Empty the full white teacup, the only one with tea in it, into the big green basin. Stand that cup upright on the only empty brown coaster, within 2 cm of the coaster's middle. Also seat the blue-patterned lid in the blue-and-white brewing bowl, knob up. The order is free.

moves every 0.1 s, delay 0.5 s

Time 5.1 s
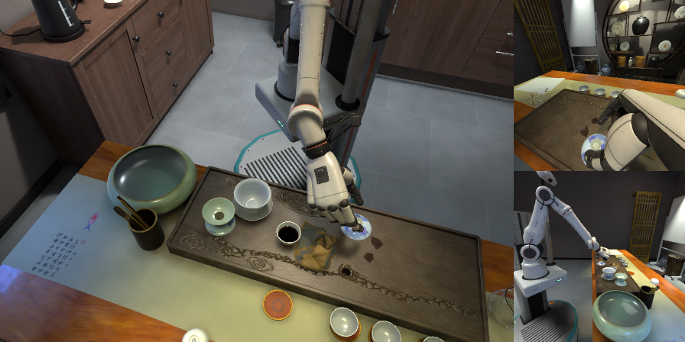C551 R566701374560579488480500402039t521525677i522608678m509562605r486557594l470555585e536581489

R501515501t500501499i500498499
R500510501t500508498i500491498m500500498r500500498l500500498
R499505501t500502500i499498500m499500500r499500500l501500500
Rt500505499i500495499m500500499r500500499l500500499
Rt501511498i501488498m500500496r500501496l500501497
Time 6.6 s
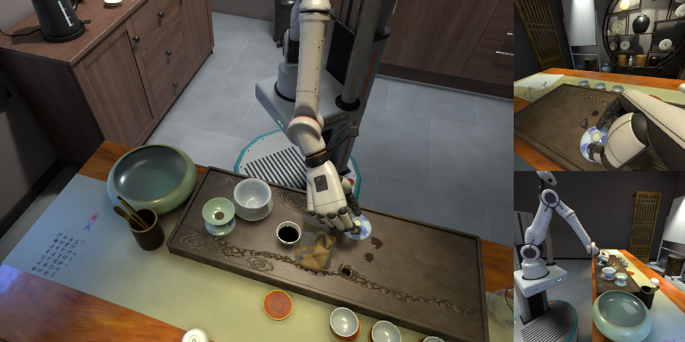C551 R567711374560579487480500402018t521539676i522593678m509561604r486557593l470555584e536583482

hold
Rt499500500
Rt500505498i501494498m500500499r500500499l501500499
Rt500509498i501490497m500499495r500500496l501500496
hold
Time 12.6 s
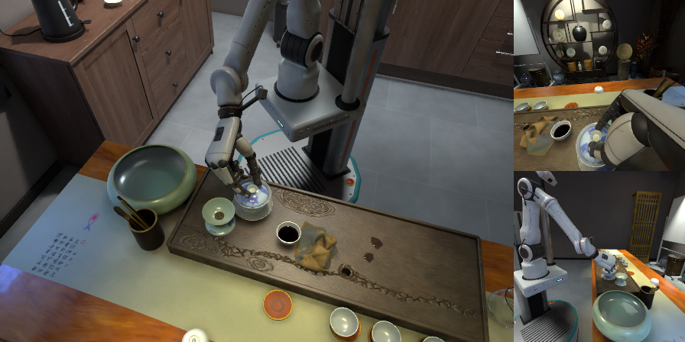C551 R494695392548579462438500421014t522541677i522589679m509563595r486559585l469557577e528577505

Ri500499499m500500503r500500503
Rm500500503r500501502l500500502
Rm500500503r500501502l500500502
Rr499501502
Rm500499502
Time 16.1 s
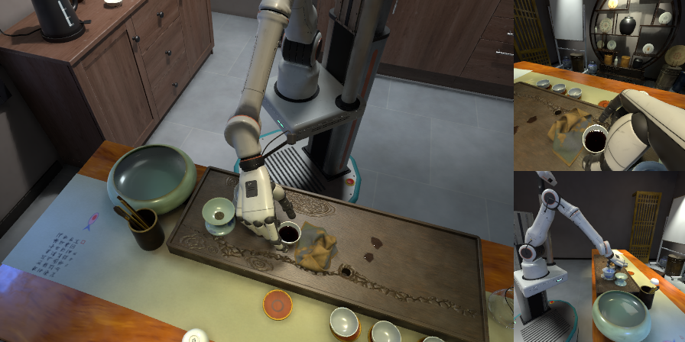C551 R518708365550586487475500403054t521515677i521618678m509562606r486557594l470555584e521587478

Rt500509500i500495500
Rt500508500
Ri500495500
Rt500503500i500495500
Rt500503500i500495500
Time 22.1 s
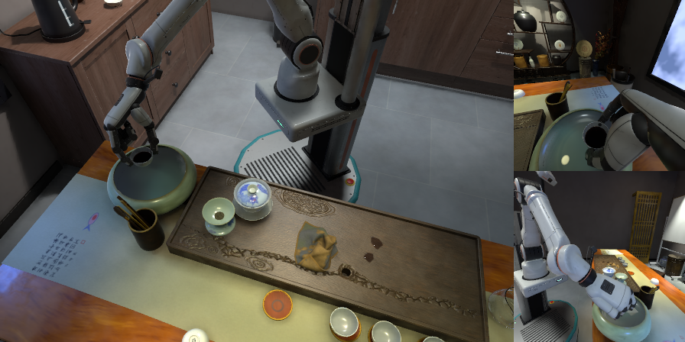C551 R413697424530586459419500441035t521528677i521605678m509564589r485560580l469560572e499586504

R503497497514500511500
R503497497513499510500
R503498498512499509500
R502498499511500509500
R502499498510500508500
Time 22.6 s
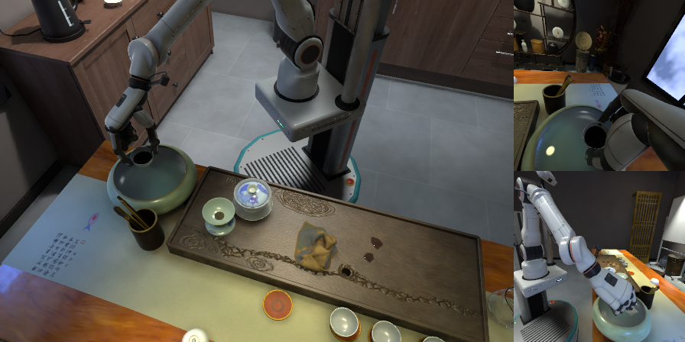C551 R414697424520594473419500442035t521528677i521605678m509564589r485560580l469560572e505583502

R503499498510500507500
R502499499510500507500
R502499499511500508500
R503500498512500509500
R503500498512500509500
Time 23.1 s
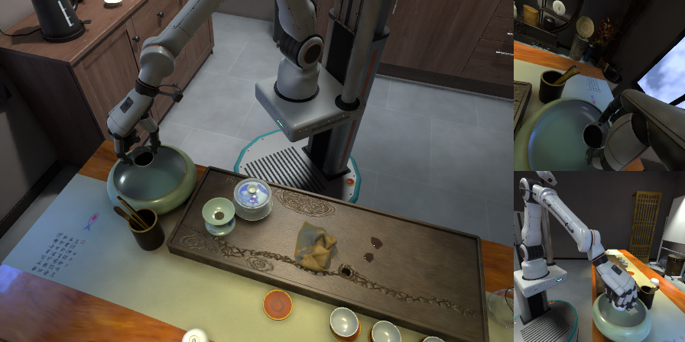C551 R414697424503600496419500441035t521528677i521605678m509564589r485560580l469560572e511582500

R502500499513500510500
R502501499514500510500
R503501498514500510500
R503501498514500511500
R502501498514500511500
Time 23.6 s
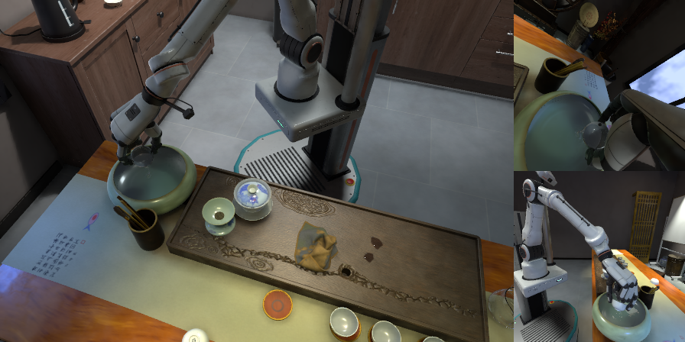C551 R414697424489598515419500441035t521528677i521605678m509564589r485560580l469560572e514582497

R502501499515500510500
R503502499515500510500
R503502499514500511500
R502503500514500511500
R502503500515500510500
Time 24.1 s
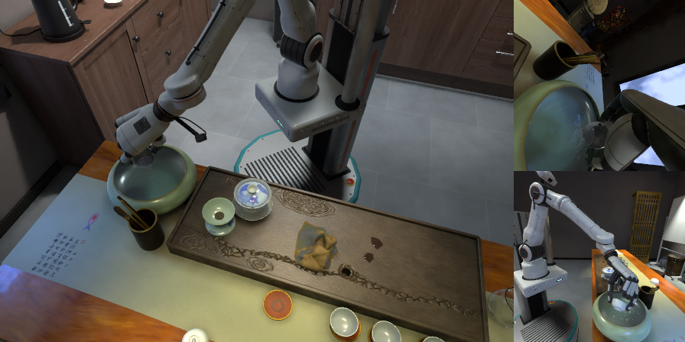C551 R414697424472588538419499441035t521528677i521605678m509564589r485560580l469560572e514584490

R502502499514500509500
R502502499512500509500
R502502501509500507500
R501501501506500505500
hold
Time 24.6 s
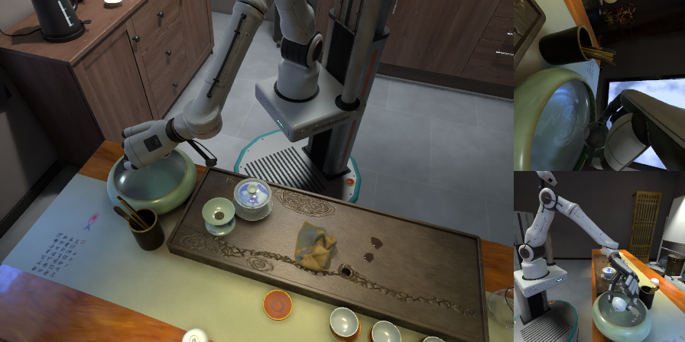C551 R414697423456568558419499441035t521528677i521605678m509564589r485560580l469560572e513589479

hold
R501499502501500500500
hold
hold
R500498501497500498500
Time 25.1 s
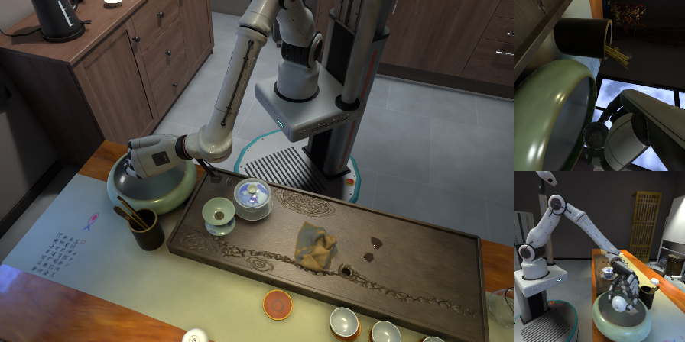C551 R414697423448550570419499441035t521528677i521605678m509564589r485560580l469560572e512595470

R500497502495500496500
R499494503491500493500
R499493503488500491500
R499491503486500490500
R499492503485500489500
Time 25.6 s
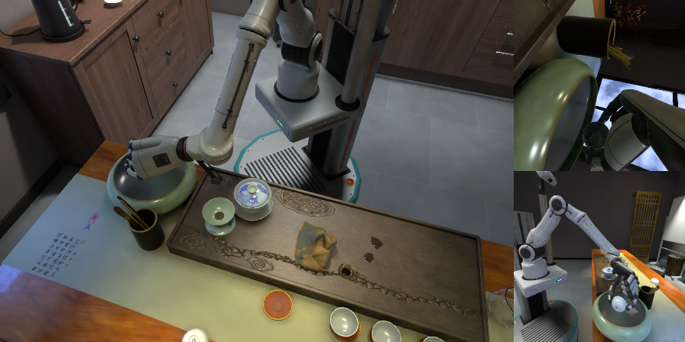C551 R414697423448548571419500441035t521528677i521605678m509564589r485560580l469560572e512595469

R498492503484500489500
R499492503484500489500
R501492502484501488500
R504492498484502488500
R509492492484504489500
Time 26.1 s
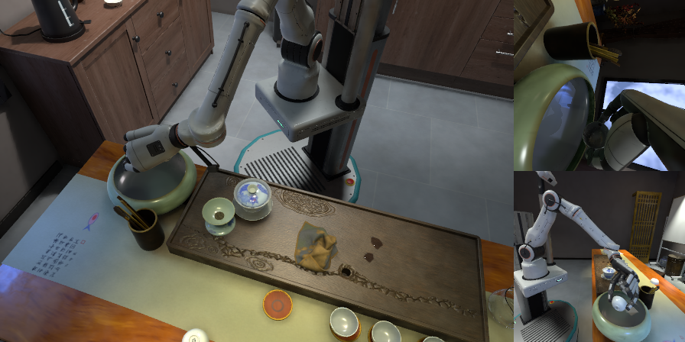C551 R414696423455566561419500441035t521528677i521605678m509564589r485560580l469560572e513589478

R514492487485505490500
R519492483485507491500
R524493478485509491500
R529493474486510492500
R532493471487511492500
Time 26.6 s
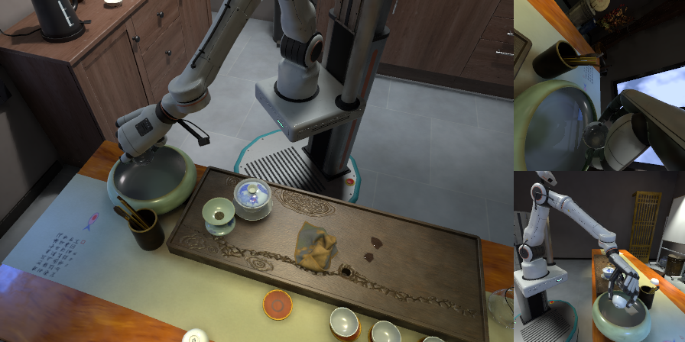C551 R415694422472588539419500442035t521528677i521605678m509564589r485560580l469560572e515583490

R535493469487512493500
R534493469486512494500
R535493469486511495500
R535494469486511495500
R536494468486512496500
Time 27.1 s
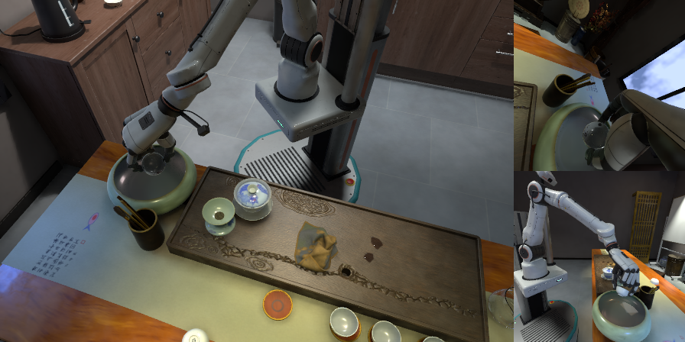C551 R427691410491598515411499454035t521528677i521605678m509564589r485560580l469560572e518582493

R537494467486512496500
R538494467487512497500
R539494466488512498500
R539494465489512499500
R539493465490512499500
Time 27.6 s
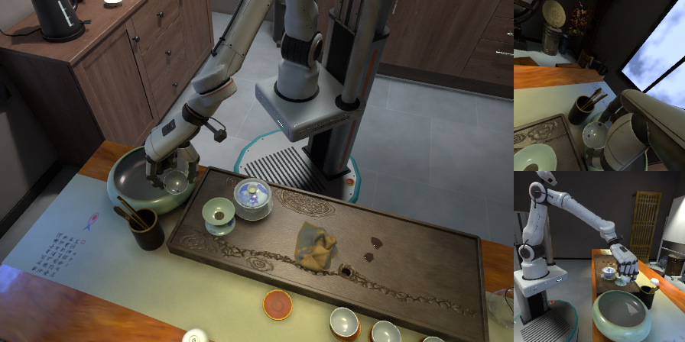C551 R446688391502599490403499476035t521528677i521605678m509564589r485560580l469560572e523581492

R539494465492512500500
R540494463493512500500
R540494463494512500500
R540494463495512500500
R540494463496512501500
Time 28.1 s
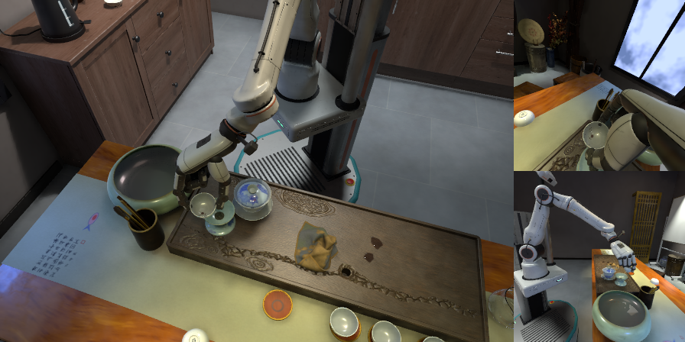C551 R467685370500594467400499499035t521528677i521605678m509564589r485560580l469560572e529582486

R539495463496512501500
R539498463496512500500
R537504464497512501500
R532516469497510501500
R525529476497507501500
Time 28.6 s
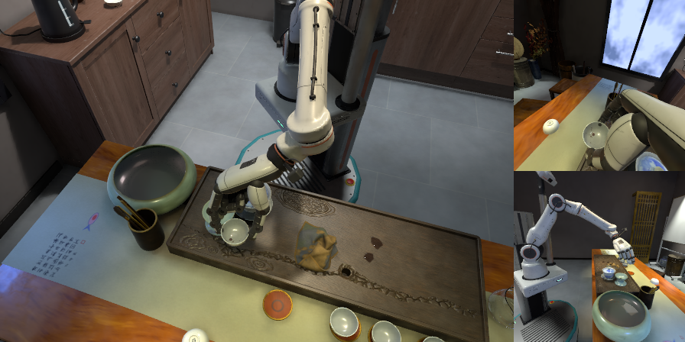C551 R488681349489589456403500523035t521528677i521605678m509564589r485560580l469560572e535589471

R515541484498504500500
R507548492
R502548497499500500500
R500543500
R499531501
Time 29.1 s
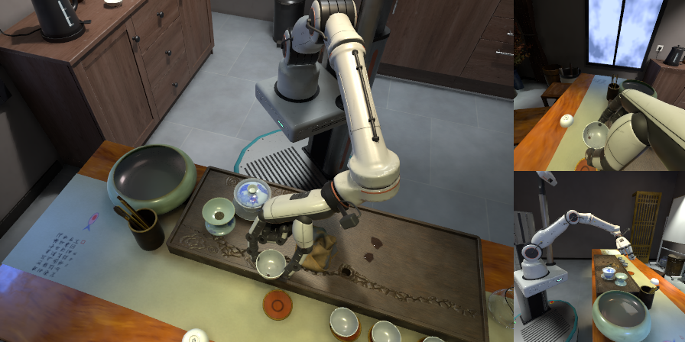C551 R507683330477587456411499545035t521528677i521605678m509564589r485560580l469560572e545609449

R499520502
R499509502
hold
hold
R500498501
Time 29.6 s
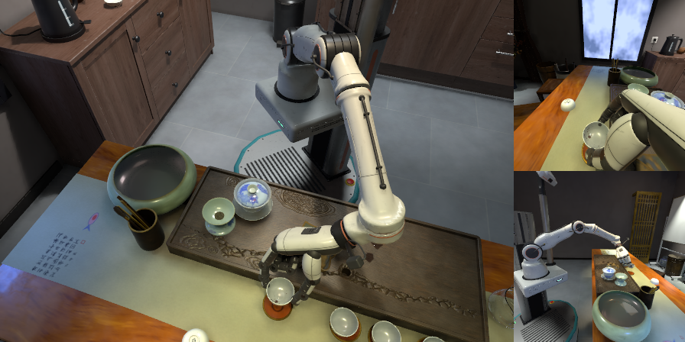C551 R512707324474586456413499550035t521528677i521605678m509564589r485560580l469560572e548624439

hold
R500501500
R500503499
R499505499
R499504500
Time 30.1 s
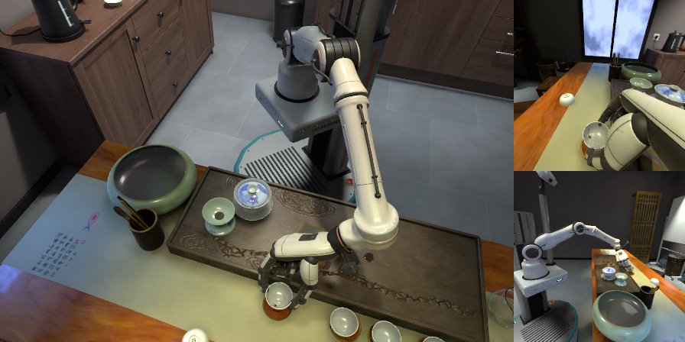C551 R511713325474586455413500549035t521528677i521605678m509564589r485560580l469560572e548626439

R500504500
R500503500
R500504501
R500504501
R500505501
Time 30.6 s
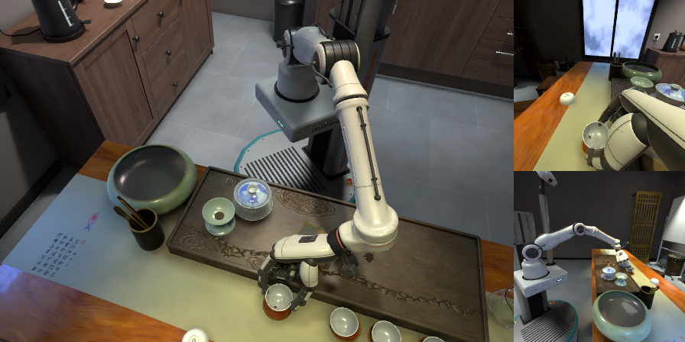C551 R511714324474586455413500549035t521528677i521605678m509564589r485560580l469560572e548627438

R500504501
R500502501500499499500
hold
hold
hold
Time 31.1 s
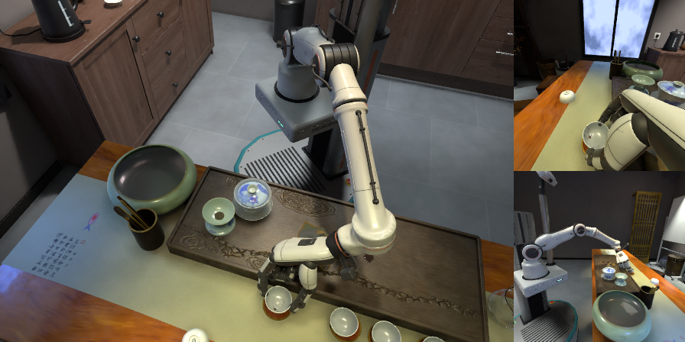C551 R511717324474586455413500549035t521528677i521605678m509564589r485560580l469560572e548629437

Rt500508499i501492499r500501499
Rt500503500i500497500
Rt500499500i500501500r500499500
Rt500499500i500501500r500499500
Rt500498500i500502500
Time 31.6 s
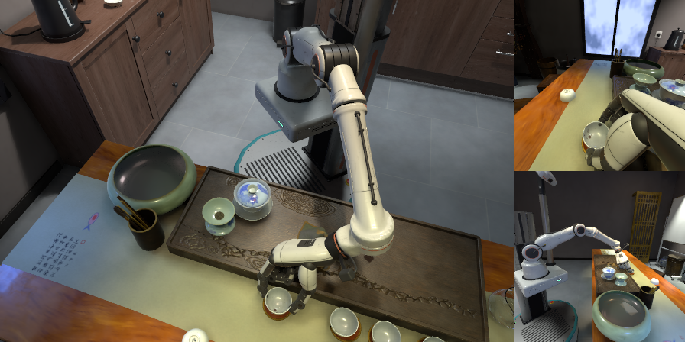C551 R511718324475586455412500548035t521528677i521605678m509564589r485560580l469560572e548629437

Rt500498500i500502500
Rt500494500i500505500m500499502r500500502l500499502
Rt500489500i500511500m500499508r500499505
Ri500509500m500497511l501498505
Rm500498510r500498509l502497508
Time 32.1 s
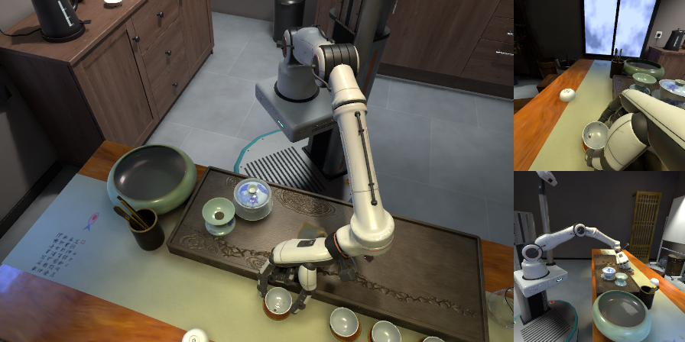C551 R511719324476586455412500548038t521526677i521606678m509564589r486560580l469560572e548629437

Rm499500507l501499505
Rm499501505r500499506l500500504
R500498501r500500503l500500502
R500491501r500500503l500500502
R500482502l501500502
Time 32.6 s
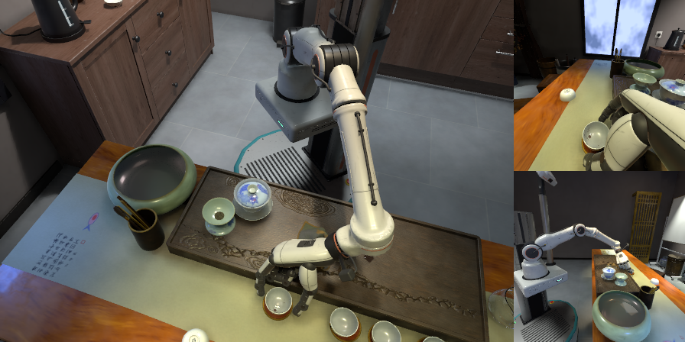C551 R511719324476586455412500548052t521516677i521617678m509562597r486559584l468558575e548629437

R500469502l501499502
R501460503
R503453507
R506452512500501501500
R508456516
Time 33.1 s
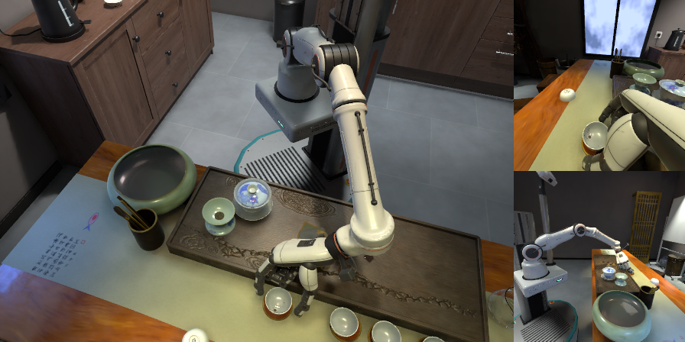C551 R511718324476586455412500548054t521514677i521618678m508562605r486557593l469557582e548628437

R509464518
R507473515
R505483510
R503492506
hold
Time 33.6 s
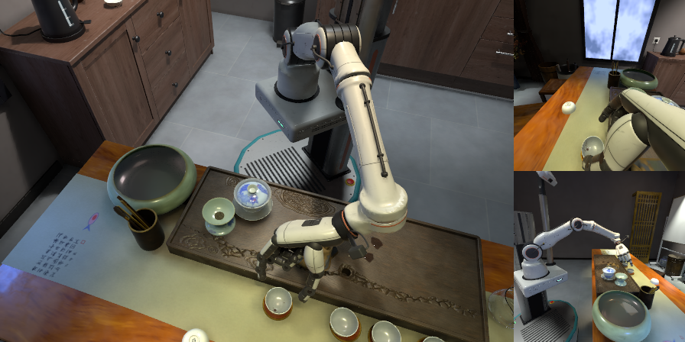C551 R513696326475586455412500548054t521514677i521618678m508562605r486557594l470556584e548617443

hold
hold
hold
hold
hold
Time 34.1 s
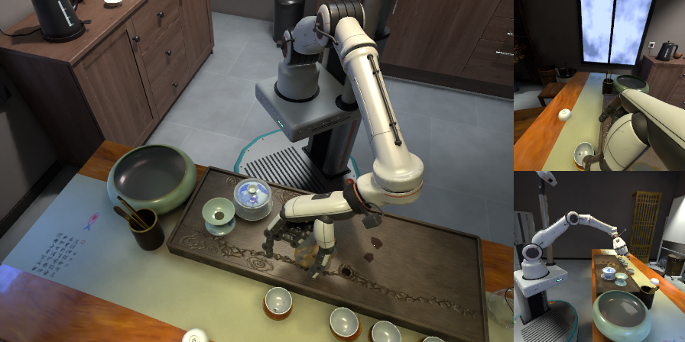C551 R516684333475586455413500549054t521514677i521618678m508562605r486557594l470556584e549609450

hold
hold
hold
hold
hold
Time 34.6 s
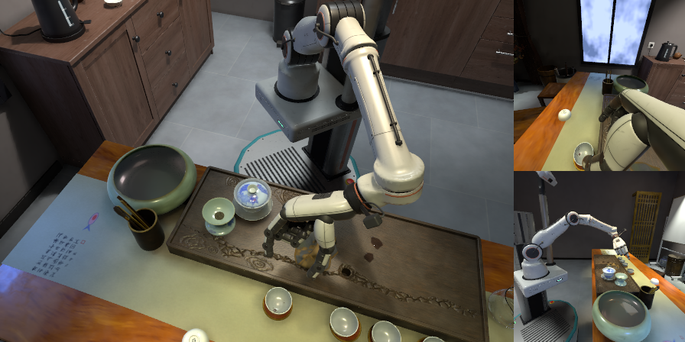C551 R516684333475586455413500549054t521514677i521618678m508562605r486557594l470556584e549609450

hold
hold
hold
hold
hold
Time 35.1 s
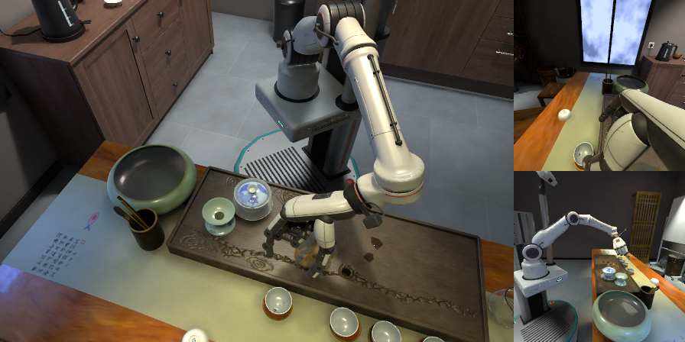C551 R516684333475586455413500549054t521514677i521618678m508562605r486557594l470556584e549609450

hold
hold
hold
hold
hold
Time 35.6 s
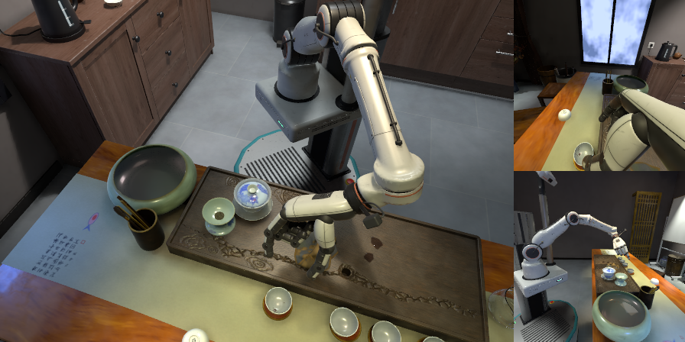C551 R516684333475586455413500549054t521514677i521618678m508562605r486557594l470556584e549609450

done
